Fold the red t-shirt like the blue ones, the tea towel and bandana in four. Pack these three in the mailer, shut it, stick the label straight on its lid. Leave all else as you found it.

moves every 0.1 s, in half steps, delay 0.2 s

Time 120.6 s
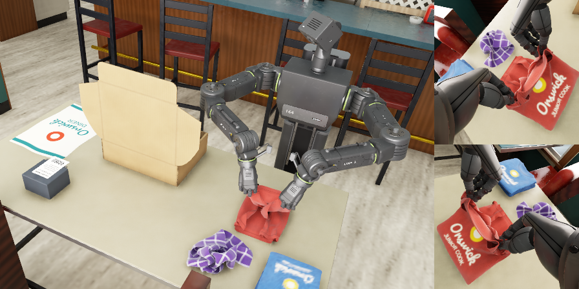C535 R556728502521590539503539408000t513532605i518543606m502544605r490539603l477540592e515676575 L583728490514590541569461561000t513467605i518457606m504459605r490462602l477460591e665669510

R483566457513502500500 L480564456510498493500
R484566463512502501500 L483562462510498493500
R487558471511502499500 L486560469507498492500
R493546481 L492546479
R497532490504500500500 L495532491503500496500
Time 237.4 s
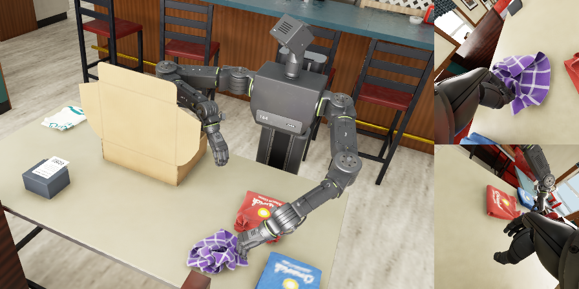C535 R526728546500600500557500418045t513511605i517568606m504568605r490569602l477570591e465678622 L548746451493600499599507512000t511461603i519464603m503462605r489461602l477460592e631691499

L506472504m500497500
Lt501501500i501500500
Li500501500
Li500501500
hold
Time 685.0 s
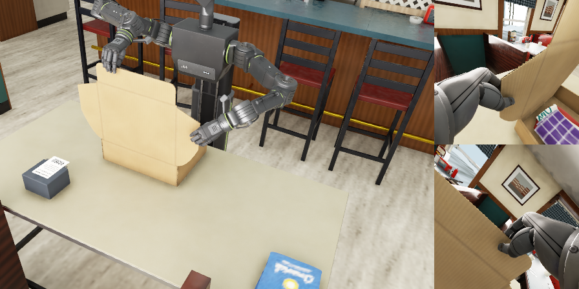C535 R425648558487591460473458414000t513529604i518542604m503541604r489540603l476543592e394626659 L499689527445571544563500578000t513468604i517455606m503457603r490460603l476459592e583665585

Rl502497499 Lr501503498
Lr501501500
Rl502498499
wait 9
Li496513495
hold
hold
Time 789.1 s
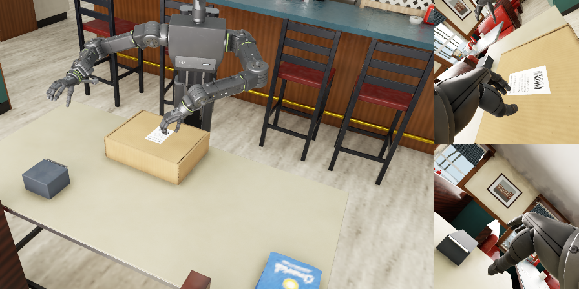C535 R364698580482574435480433429081t513490603i518589604m503589605r490590602l477587586e368689700 L473720578497600504599502516030t512482605i518440605m504439606r490438602l477437592e560667620

L476534492
L484534495e469516500
L492528497
L498520501
L501512502
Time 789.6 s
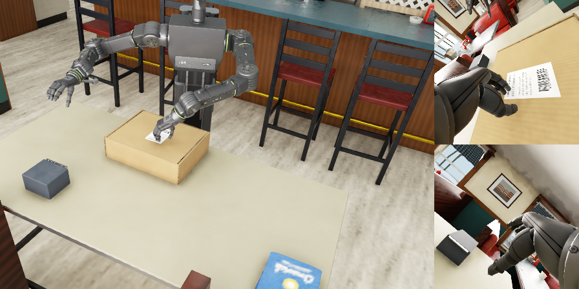C535 R364698580482574435480433429081t513490603i518589604m503589605r490590602l477587586e368689700 L467728576499600506599500514030t512482605i518440605m504439606r490438602l477437592e549672619

hold
hold
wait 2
L504494503
L505482502
L509462500500498500500m499500500
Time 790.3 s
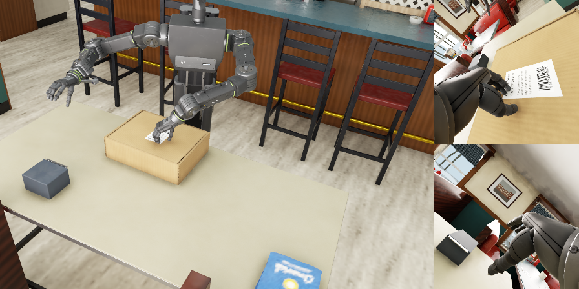C535 R364698581482574435480433429081t513490603i518589604m503589605r490590602l477587586e368689700 L467729575499600505599500514029t512482605i518440605m504440605r490438602l477437592e549672619

L514440497498496501500
L531428495496486505500m500501500
L544426493493476508500
L538446496496478509500
L524468499
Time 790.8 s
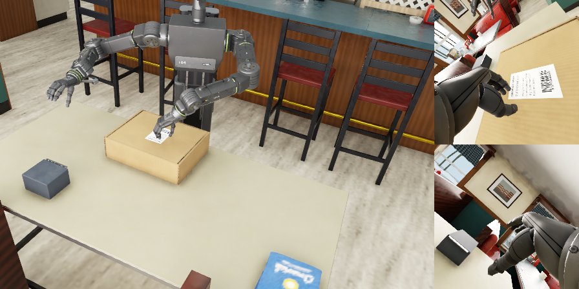C535 R364698580482574435480433429081t513490603i518589604m503589605r490590602l477587586e368689700 L470720575498600504598501518030t512482605i518440605m503439605r490438602l477437592e555666619

hold
hold
hold
L504498503
L508496503498498501500t500502500i500498500m500498500r500499500l500498500
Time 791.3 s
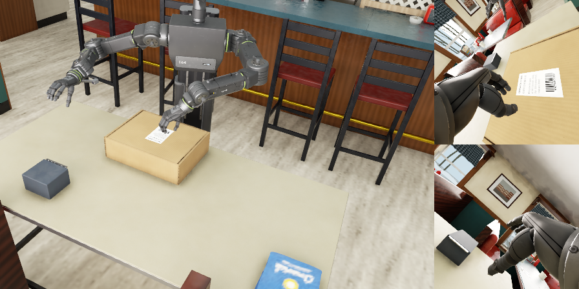C535 R364698580482574435480433429081t513490603i518589604m503589605r490590602l477587586e368689700 L473715574494600502596505526029t512482605i518440605m503440606r490438602l477437592e559664620

L529482499497490504500t500508500i500492500m500492500r500493500l500493500e527480504
L554464495495480507500t500513500i500487500m500487500r500488500l500487500
L579452491492472511500t500517500i500483500m500483500r500484500l500485498
L593448489490468512500t500518500i500482500m500482500r500485500l500486496
L597452489490468512500t501518499i500483499m500483500r500483500l500488495
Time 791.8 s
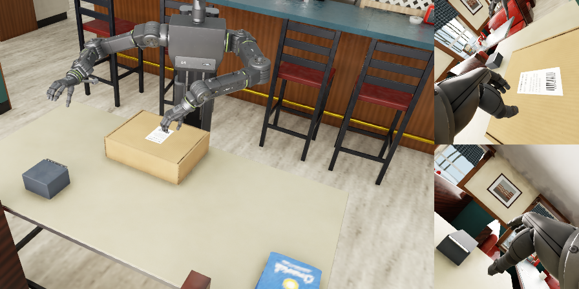C535 R364698580482574435480433429081t513490603i518589604m503589605r490590602l477587586e368689700 L476713573493600500595507530042t512488605i518433605m503433606r490433602l477430592e563662620

L599456488492468511500m500488499
L599460488492466511500r500492500l499495497e584474545
L601462487492462511500e578472548
L601464487492462511500
L603464486491462509500l500498499
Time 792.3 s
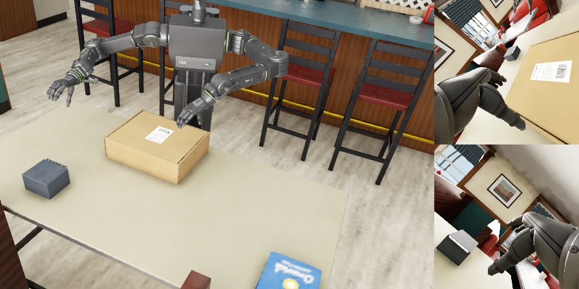C535 R364698580482574435480433429081t513490603i518589604m503589605r490590602l477587586e368689700 L497703570485598491584517552080t513510603i518411604m503410605r490410602l477414587e585655630

L602466484491462509500
L602470484491462509500
L604474483491462509500
L602478484490462507500e550502549
L597482484490466507500e544500547
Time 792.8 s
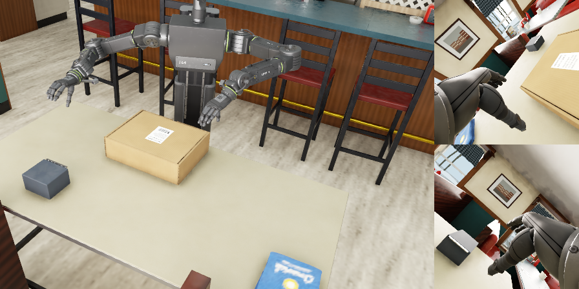C535 R364698580482574435480433429081t513490603i518589604m503589605r490590602l477587586e368689700 L515697566483597481568526569080t513511603i518411604m503410605r490410602l477413586e596653638

L588486487492468506500
L569490490494476505500
L548494493496482505500
L529496496
hold
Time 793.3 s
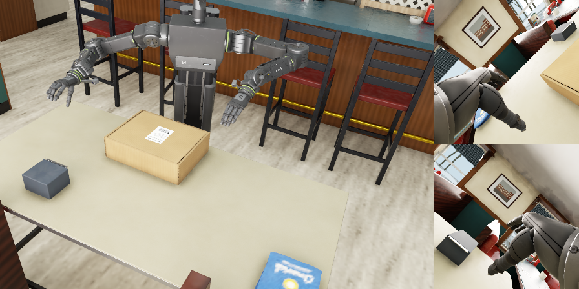C535 R364698580482574435480433429081t513490603i518589604m503589605r490590602l477587586e368689700 L534693563483594471548534581080t513511603i518411604m503410605r490410602l477412586e606654648

hold
hold
hold
hold
hold
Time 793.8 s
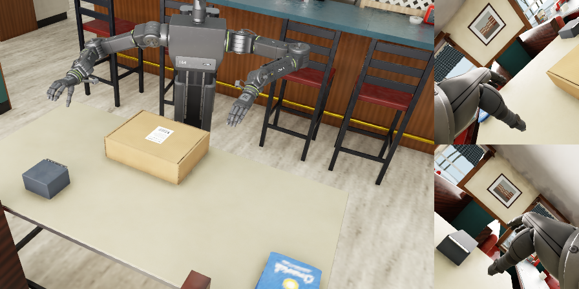C535 R364698580482574435480433429081t513490603i518589604m503589605r490590602l477587586e368689700 L537693562483594470545535582080t513511603i518411604m503410605r490410602l477412586e606654649

hold
hold
hold
hold
hold
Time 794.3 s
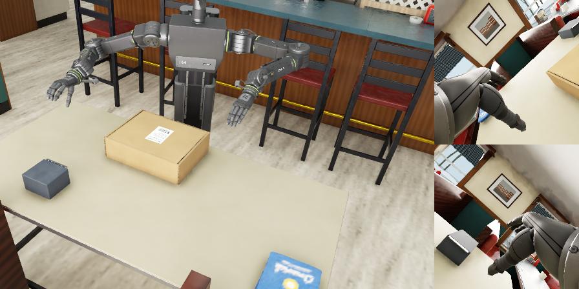C535 R364698580482574435480433429081t513490603i518589604m503589605r490590602l477587586e368689700 L537693562483594470545534582080t513511603i518411604m503410605r490410602l477412586e606654649

hold
hold
hold
hold
hold
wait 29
done
